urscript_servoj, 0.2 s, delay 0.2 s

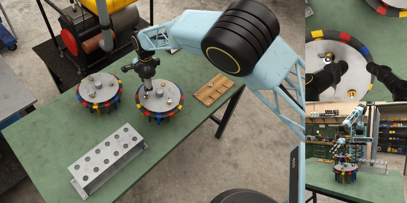R joints 2 51 -29 86 28 46 13, 787 -291 186, 5 -7 -100, 60 -80 9, 33, tips 0 -27 175, 30 122 159, 0 29 178, -30 124 157. Torso joints 649. Base. Camera 499 382 1036, 21 -56 -80, -94 -35 0
servoj([0.0386, 0.8908, -0.5107, 1.4977, 0.4887, 0.8012, 0.2277])
rq_move(200)
set_thumb([0.000, -0.027, 0.175])
set_index([0.030, 0.122, 0.159])
set_middle([0.000, 0.029, 0.178])
set_ring([-0.030, 0.124, 0.157])
set_torso([0.649])
set_base([0.000, 0.000, 0.0000])

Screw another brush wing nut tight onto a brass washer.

servoj([0.0233, 0.8561, -0.5079, 1.5746, 0.4872, 0.7606, 0.2141])
rq_move(180)
set_thumb([0.000, -0.038, 0.177])
set_index([0.030, 0.125, 0.157])
set_middle([0.000, 0.029, 0.179])
set_ring([-0.030, 0.123, 0.158])
set_base([0.000, 0.000, 0.0001])
